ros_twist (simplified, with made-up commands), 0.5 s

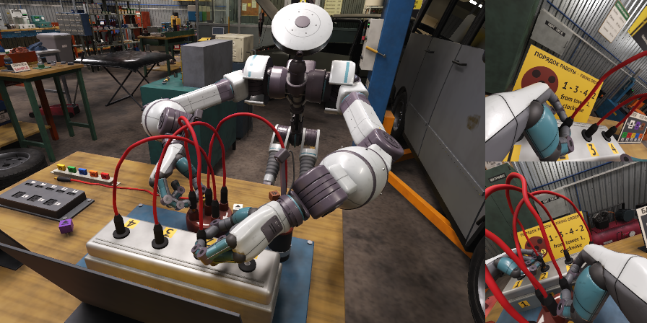R 967 -125 128, 29 69 -66, 93 -37 2, 5, tips 25 37 134, 27 68 136, 9 56 78. L 1082 -47 142, 2 -88 -47, -100 -2 -1, 3, tips 24 -40 134, 27 -72 136, 9 -56 79. Base. Camera 1450 140 536, -85 -25 -47, -29 96 2

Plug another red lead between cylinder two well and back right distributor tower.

right_twist: {linear: {x: 0.000, y: -0.002, z: -0.023}, angular: {x: 0.00, y: 0.00, z: 0.00}}
right_gripper: {position: 0.000}
right_thumb: {thumb_x: 0.002, thumb_y: 0.018, thumb_z: -0.009}
right_index: {index_x: 0.004, index_y: -0.018, index_z: -0.013}
right_middle: {middle_x: 0.000, middle_y: 0.000, middle_z: 0.000}
left_twist: {linear: {x: -0.001, y: -0.001, z: -0.025}, angular: {x: 0.00, y: 0.00, z: 0.00}}
left_gripper: {position: 0.000}
left_thumb: {thumb_x: 0.000, thumb_y: 0.000, thumb_z: 0.000}
left_index: {index_x: 0.000, index_y: 0.000, index_z: 0.000}
left_middle: {middle_x: 0.000, middle_y: 0.000, middle_z: 0.000}
cmd_vel: {linear: {x: 0.000, y: 0.000}, angular: {z: 0.000}}
